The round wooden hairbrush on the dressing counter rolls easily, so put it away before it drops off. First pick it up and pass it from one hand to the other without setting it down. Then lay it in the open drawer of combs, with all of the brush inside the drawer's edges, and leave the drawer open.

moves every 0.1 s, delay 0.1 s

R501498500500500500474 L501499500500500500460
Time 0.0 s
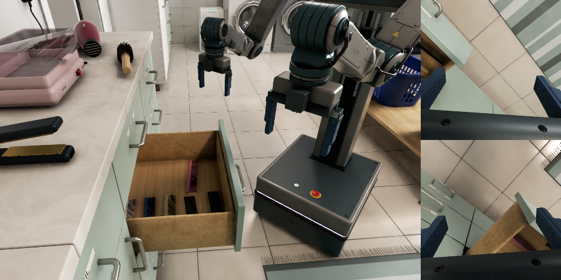C534 R503611489500600500576500436110e544588562 L542584364500600500577500436110e603562422

R499492499499498501500 L500499500498500502460
R496481498496496503500 L499498499496500505460
R491467495494492505500 L492495500498498507500
R486453493491489506500 L482490502503496508465
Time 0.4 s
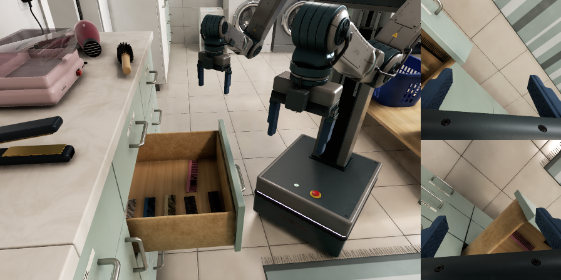C534 R501607488498600497579500439087e541587564 L541584364496600497577501436072e604563423

R480444491490485507500 L473486504509493507500
R474439490491482508500 L468484505514492506500
R469439489492480508500 L467483506516491505500
R464441488494479508500 L468482506517491505500
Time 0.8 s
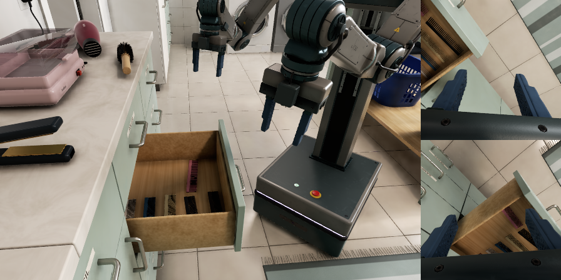C534 R493588485491599486589501454084e526577567 L531580365489599509581514443058e601556417

R459444487496478507500 L469481507517490506500
R455448487498477507500 L469480507516489508500
R450453487499477507500 L469479507516489510500
R447457486500477507500 L469478507515489510500
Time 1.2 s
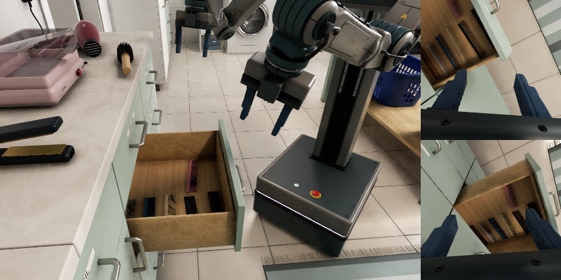C534 R479572481488597480597507478084e511567564 L521574367480595525585529457058e598547410

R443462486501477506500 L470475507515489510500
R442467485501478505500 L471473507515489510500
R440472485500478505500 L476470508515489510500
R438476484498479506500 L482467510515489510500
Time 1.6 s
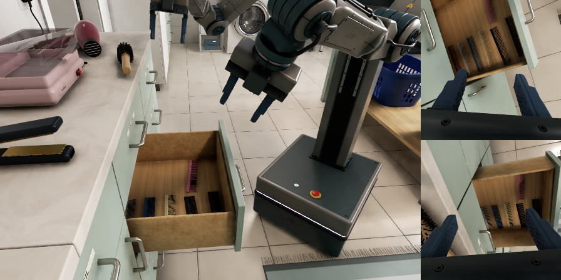C534 R460561476488597477599513503084e502560552 L511566369466587537586544474058e597540406

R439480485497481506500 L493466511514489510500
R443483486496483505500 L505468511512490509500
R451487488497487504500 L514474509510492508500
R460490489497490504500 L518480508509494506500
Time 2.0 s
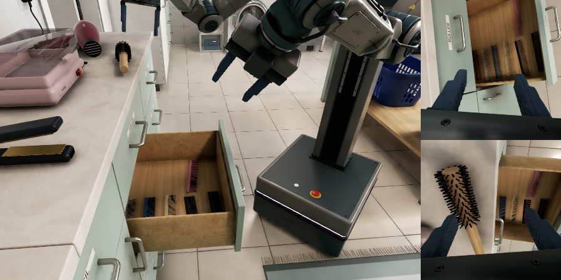C534 R441555471489595472596518522084e496554543 L510556373453577544583555491058e599544406

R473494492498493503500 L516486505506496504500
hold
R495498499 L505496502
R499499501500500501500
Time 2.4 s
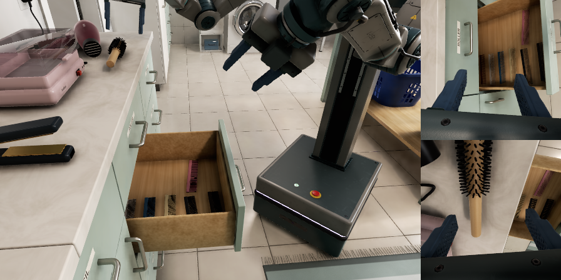C534 R434554469489594469594520528084e494552539 L513553374449573546581559497058e602548406

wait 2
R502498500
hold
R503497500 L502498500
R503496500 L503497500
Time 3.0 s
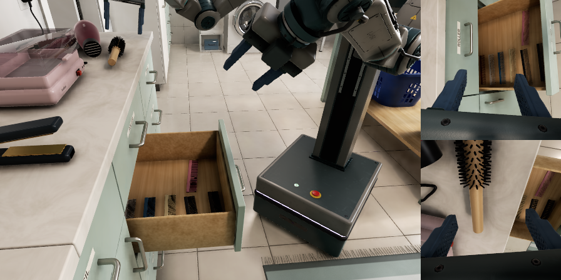C534 R433554469488594469594521528084e494552539 L513553374449573546581559497058e602548406

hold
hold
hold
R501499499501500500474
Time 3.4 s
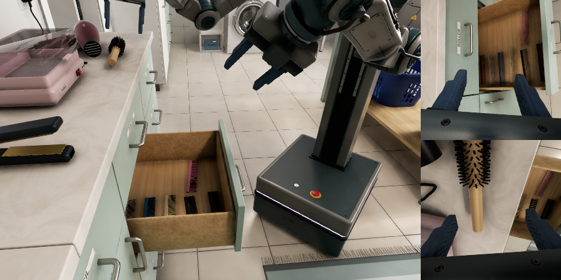C534 R434553469488594469594521528084e494552539 L514553374449573546581559497058e602548406

R499503493503502498500
R495508484506504496500
R491514471508507495500
R487519462510509494500 L501499500
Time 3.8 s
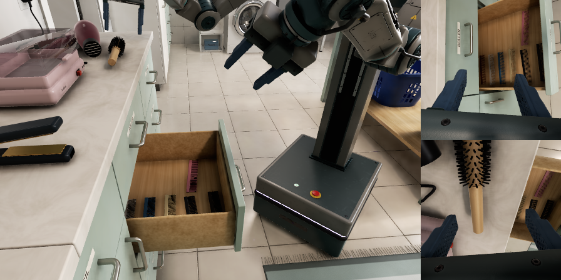C534 R432555467490596473595517526082e494552529 L514553374449573546581559497058e602548406

R487523461511509494500
R490525467512508493500
R495525477511505492500
R498524487508502493500
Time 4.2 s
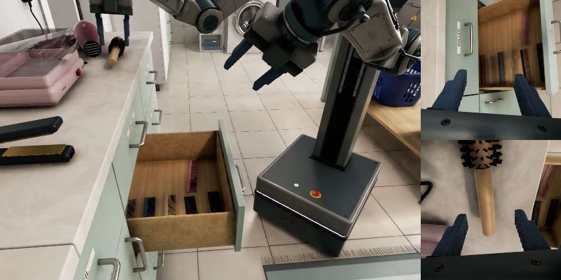C534 R428563455496599486598507518058e496548510 L514553374449573546581558497058e602548406

R501522494505500495500
R501519498
R501511499
R501505499
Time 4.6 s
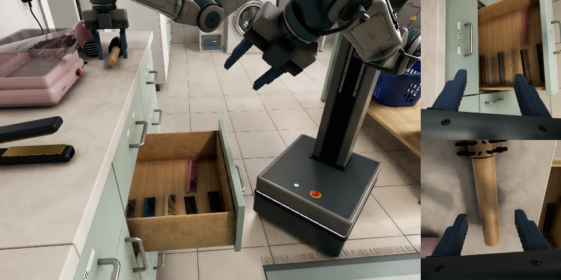C534 R427571453502600491598500518058e497547506 L514553374449573546581558497058e602549406

hold
R502499500
hold
hold
hold
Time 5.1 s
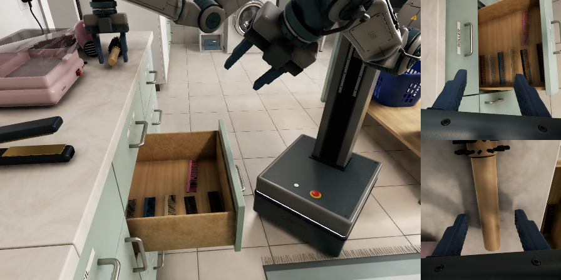C534 R427572452502600491598500518058e497547506 L514553374449573546581559497058e602548406

hold
R501498501
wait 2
R501498501500500500460 L501499500500500500526
R501498500500500500460
R501498500500500500460
L502498501
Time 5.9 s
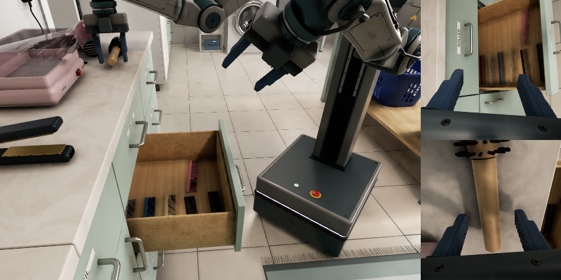C534 R427572452502600491598500518058e497547506 L514553374449573546581558497084e602548406

hold
R502498500500500501460
R502498500500500501474
hold
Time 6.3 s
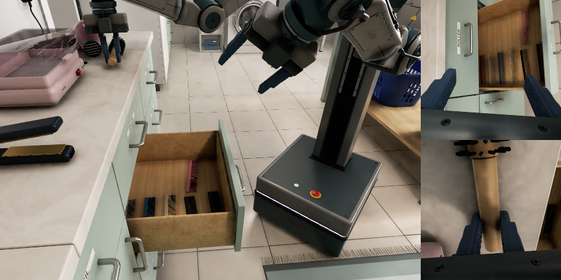C534 R427572452501600491598500518021e497547506 L514553374449573546581558497084e602548406

R502498501500500500500
hold
R502493499 L502496500501498500500
R503484496499500501500 L503492499503494500500
R507473488497501503500 L504488499505489499500
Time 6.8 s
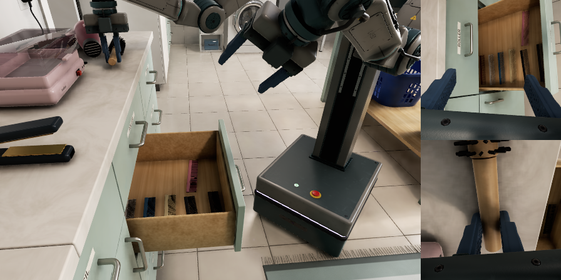C534 R427571452501600491598500518020e497547506 L514552374449572546581558499084e602549406

R512464478495501507500 L505483499506485498500
R519462466493505507500 L506480499508482497500
R525466456491512504500 L506479498509479497500
R529472450491518499500 L506479498509478497500
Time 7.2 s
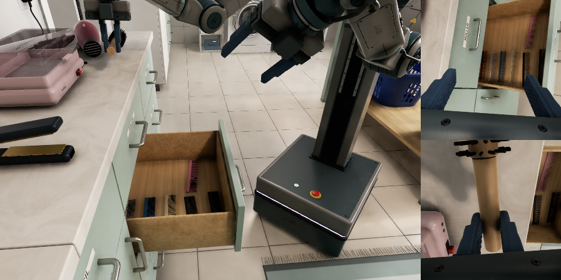C534 R432560443494599484599508512020e498547501 L515547374442571541581555519084e603551407

R531478448492521495500 L505480497509477497500
R531481449493522492500 L505480498509477497500
R530483451494522491500 L505481498510477497500
R530484454495522490500 L505482498510478497500
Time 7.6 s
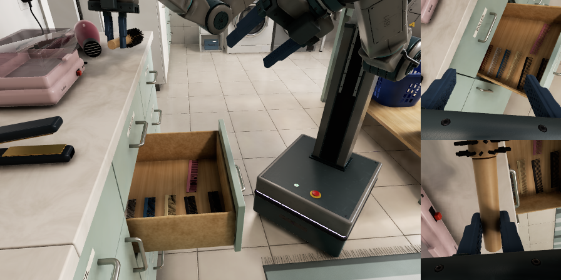C534 R441554426497597477599501488020e503545491 L516541373435569532575549545084e604553409

R529485456497522489500 L505482498510478497500
R529485457499522488500 L505482498509478497500
R528486458500522488500 L505482498509477497500
R528486459501522488500 L506482497509477497500
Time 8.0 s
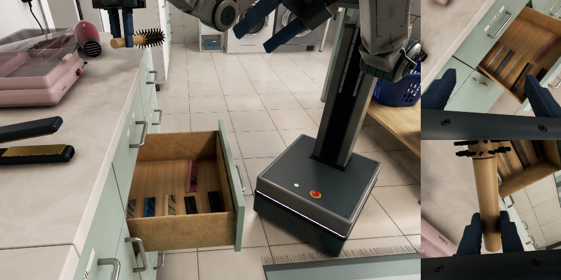C534 R450550412503597475592488464020e507540480 L517535372431569523562540567084e604554411

R527486459500522489500 L506482497509477497500
R526485459499522490500 L506483497510478497500
R526485458498523492500 L506483498510478496500
R526485457497523493500 L506483498510478496500
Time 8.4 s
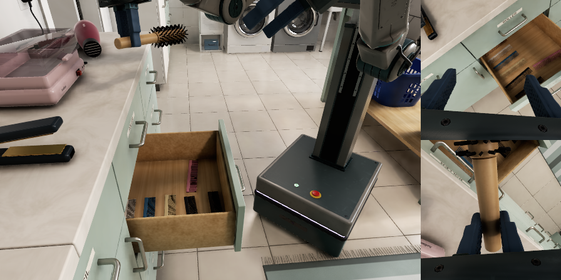C534 R458546398508596473578477442020e511533471 L519530371429569513544530585084e602554412

R526486457496523494500 L506482498509477496500
R526485456496524494500 L506482498509477497500
R527485456496524494500 L506482497509477497500
R528484454496524494500 L505482497509477497500
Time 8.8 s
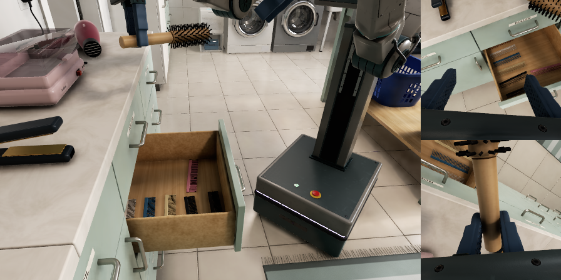C534 R466542384506594467558470425020e516529464 L520525370430571502522519596084e599552414

R529483452496524494500 L503482496509478496500
R529483452496523494500 L499488495509478496500
R528483453496522494500 L494497495509478496500
R526485457496519495500 L490506495509478497500
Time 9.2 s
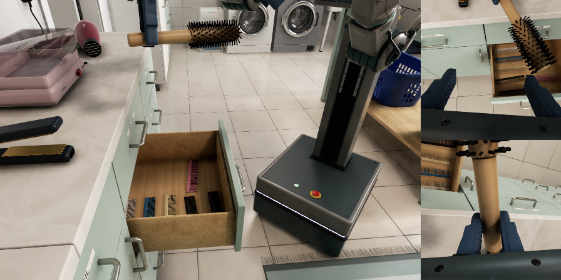C534 R475537368503592462535463414020e523522456 L520521368434575492498508600084e596549416

R522487464497515496500 L489512495508479497500
R517490474498510498500 L486516495506484498500
R510494486499506499500 L483522496504490499500
L481524496
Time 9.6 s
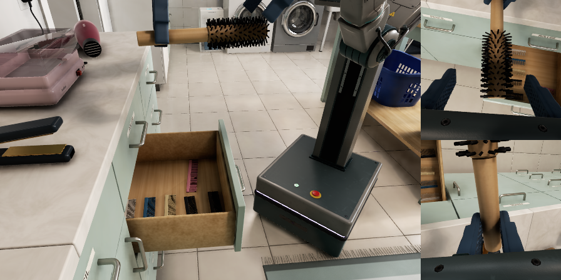C534 R481534358500591459521460411020e527515451 L516526366438577486479501598084e593548420

R502498499499501499500 L483523497
L487516498
hold
hold
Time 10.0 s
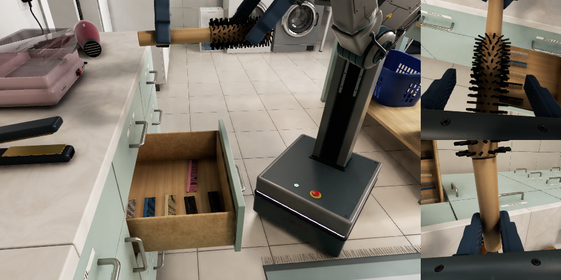C534 R481534357501591459520459411020e527515451 L510533365439578486477500597084e593549421

hold
L501499501
hold
hold
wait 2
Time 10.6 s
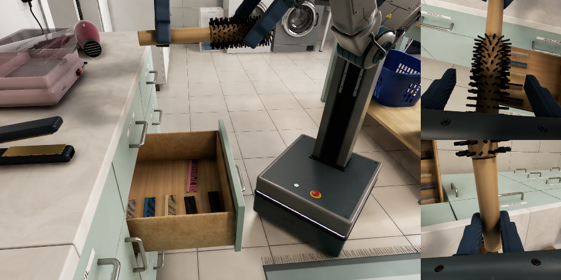C534 R481534357501591459520459411020e527515451 L510533365438577486477500597084e593549421

R501499502 L500498501
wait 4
L502498501500500500460
L502498501500500500460
L501499501500500500460
L501499501
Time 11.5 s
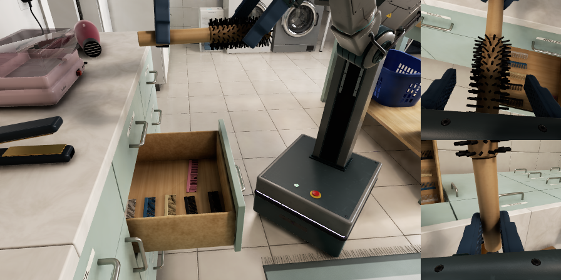C534 R481534357501591459520459411020e527515452 L510533365439578486477500597084e593549421

hold
L501498501500500500460
L501498501500500500460
L501498501500500500490
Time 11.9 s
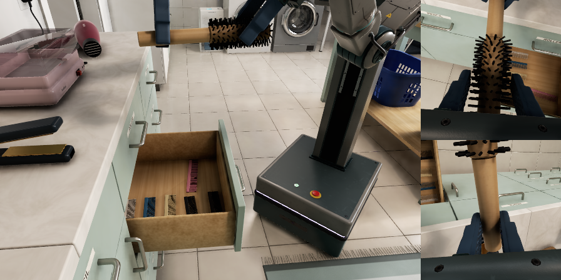C534 R481534357501591459520460411020e527515452 L510533365439578485477500597048e593549421

L501499501500500500490
L501499501500500500490
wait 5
L501499501
R502502501e499500500 L501502501e500503498
R502507501e499505500 L501507501e500508498
R502513501e499511500 L501514501e500514498
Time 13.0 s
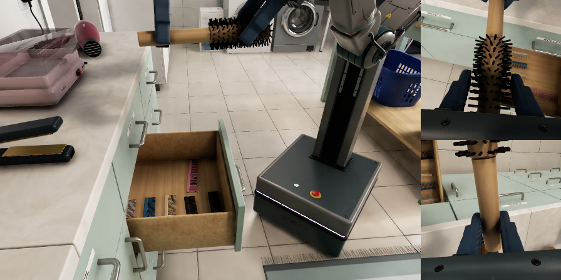C534 R481535357501591459520459411020e527516452 L510534365439578485477500597048e593550421

R501518501e499516500 L500519501e500519498
R501524501e499521500 L500524501e500524498
R501529501e500526500 L501529501e501528499
R502532501e500528500 L501532501e502530499
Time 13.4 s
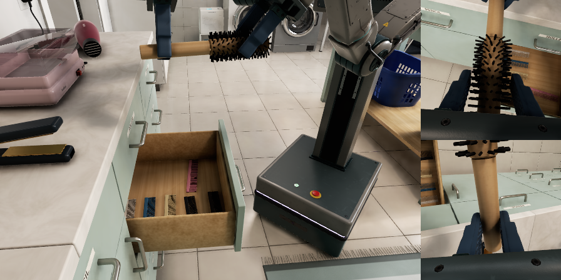C534 R481542357501591459520459411020e527524452 L510540365439578485477500597048e593558422

R502531501e500528500 L501532501e502530499
R502529501e500526500 L501530501e501529498
R501527501e499525500 L501528501e501528498
R501526501e499524500 L501527501e500527498
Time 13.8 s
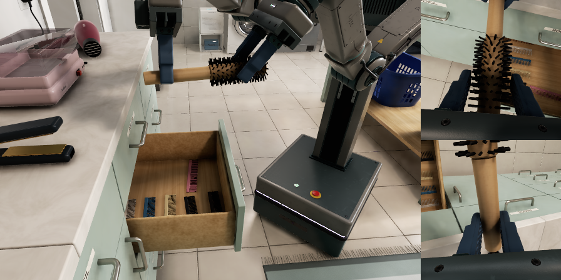C534 R481552357501591459520460411020e527534452 L510551365439578485477500597048e593568422

R501526501e499524500 L501527501e500527498
R501525501e499524499 L501526501e500526497
R501526501e499525500 L501527501e500527498
R501525501e499524499 L501526501e500526497
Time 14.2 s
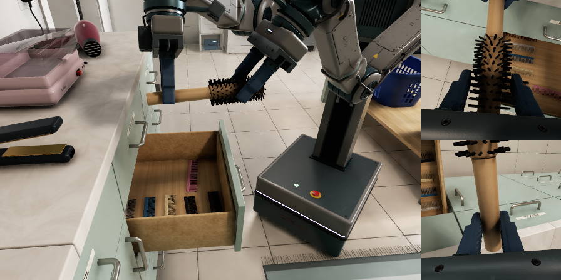C534 R481561357501591459520459411020e527543452 L510560365439578485477500597048e593577422

R501526501e499525500 L501527501e500527498
R501527501e499525500 L501528501e500528498
R501528501e499526500 L501529501e501528498
R501527501e499525500 L501527501e500527498
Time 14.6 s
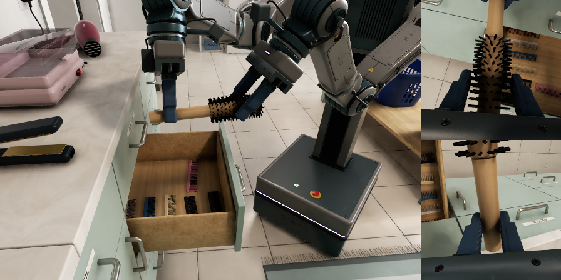C534 R481571357501591459520459411020e527552452 L510569365439577485477500597048e593586422

R501526501e499525500 L501527501e500527498
R502526501e499525499 L501527501e500527498
R502526501e500525500 L501527501e500527498
R502526501e500524500 L501526500e500527498
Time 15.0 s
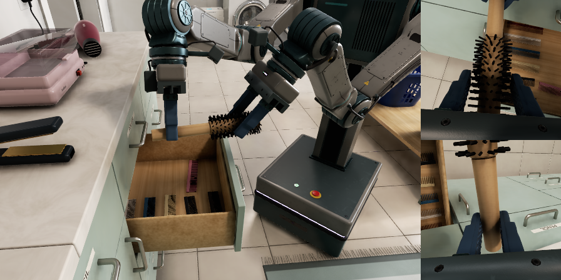C534 R481580357501591459520459411020e527561452 L510579365439578485477500597048e593595422

R501525501e499523499 L501525500e500526498
R501525501e499524500 L501526501e500526498
R501525501e499524500 L500525501e500526498
R501525501e499524500 L500526501e500527498
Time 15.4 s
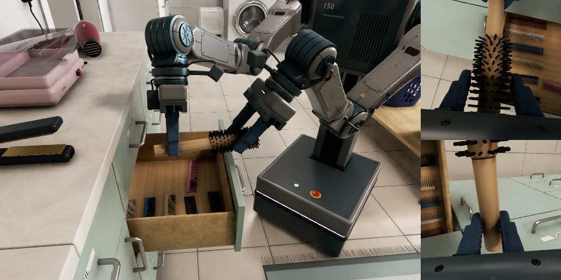C534 R481588357501591459520459411020e527568452 L510586365439578485477500597048e594602422

R501526501e499525500 L500527501e500527498
R502525501e500525499 L501526501e500527498
R502522501e499523499 L501523501e500525497
R502518501e499519499 L501518501e499521496
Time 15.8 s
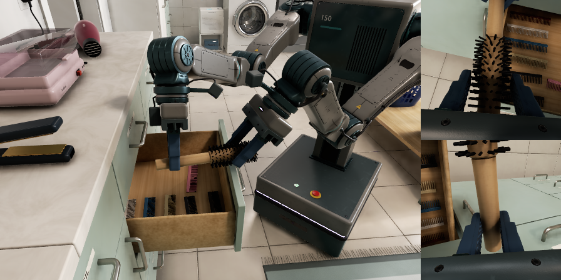C534 R481598357501591459520459411020e527579452 L510597365439578485477500597048e593613422

R501511501e499512499 L501512500e499515496
R501506501
hold
L501500501
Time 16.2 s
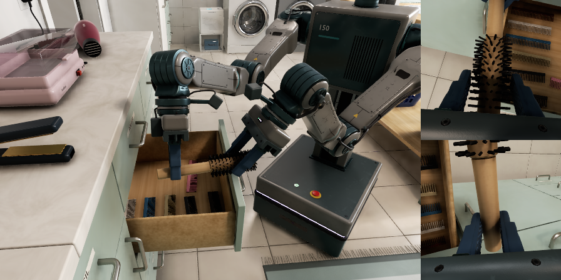C534 R481602357501591459520459411020e527583451 L510601365439578485477500597048e593617421

hold
hold
R501499501500500500538
hold
hold
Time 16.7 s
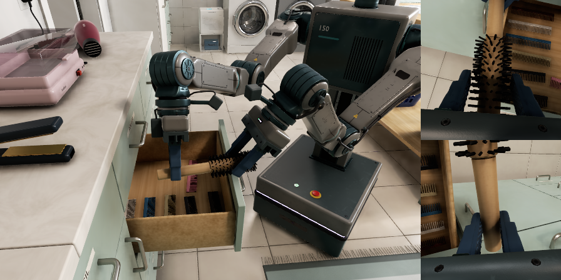C534 R481602357501591459520459411026e527583451 L510601365439578485477500597048e593617421

hold
hold
hold
R500495502
R498487506
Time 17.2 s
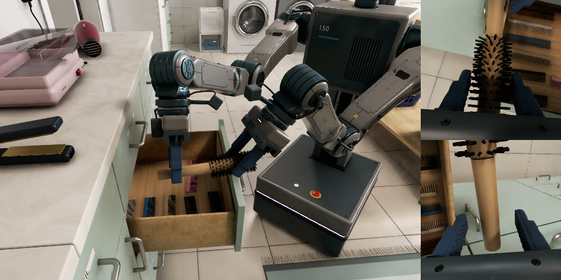C534 R481602357501591459520459411058e527583451 L510601365439578485477500597048e593617421

R495476511 L498502503500502500500
R490464516 L493511508500506499500
R486456520 L486521515500511498500
R482452522 L481531521501516497500
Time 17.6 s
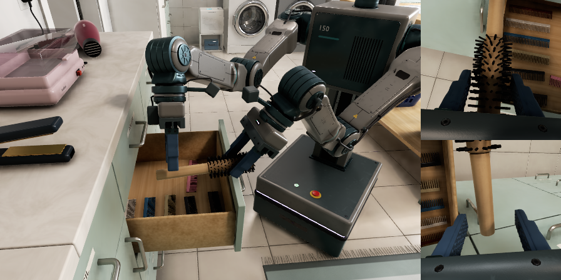C534 R478593361501591459520459411058e524579453 L508604367439578489482500598048e593617422

R480452523 L478536524501520497500
R479455523 L478539525501523497500
R481461520 L478539526501524497500
R484468517 L478538526502524496500
